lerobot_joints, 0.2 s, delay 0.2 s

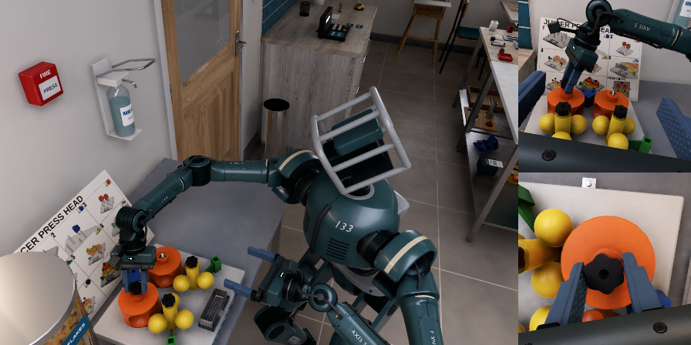R joints 90 38 -81 69 -86 80 -23, 612 -206 142, 20 28 -94, 81 -58 0, 35. L joints 76 54 -70 138 36 -27 -130, 400 -3 301, 48 -87 -7, -87 -48 -7, 110. Torso joints 320. Base. Camera 741 500 1078, -47 -63 -62, -82 57 4
{"right_j1.pos": 89.7, "right_j2.pos": 37.6, "right_j3.pos": -81.0, "right_j4.pos": 69.4, "right_j5.pos": -85.7, "right_j6.pos": 80.0, "right_j7.pos": -23.1, "right_grip.pos": 32, "left_j1.pos": 76.1, "left_j2.pos": 53.6, "left_j3.pos": -69.9, "left_j4.pos": 138.2, "left_j5.pos": 35.6, "left_j6.pos": -27.2, "left_j7.pos": -130.4, "left_grip.pos": 100, "t1.pos": 319.6, "forward.pos": 0.0, "left.pos": 0.0, "turn_left.pos": 0.0}

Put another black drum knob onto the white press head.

{"right_j1.pos": 88.9, "right_j2.pos": 37.7, "right_j3.pos": -81.1, "right_j4.pos": 69.6, "right_j5.pos": -86.0, "right_j6.pos": 79.2, "right_j7.pos": -23.2, "right_grip.pos": 0, "left_j1.pos": 76.1, "left_j2.pos": 53.6, "left_j3.pos": -70.0, "left_j4.pos": 138.1, "left_j5.pos": 35.7, "left_j6.pos": -27.2, "left_j7.pos": -130.4, "left_grip.pos": 100, "t1.pos": 319.5, "forward.pos": 0.0, "left.pos": 0.3, "turn_left.pos": 0.0}
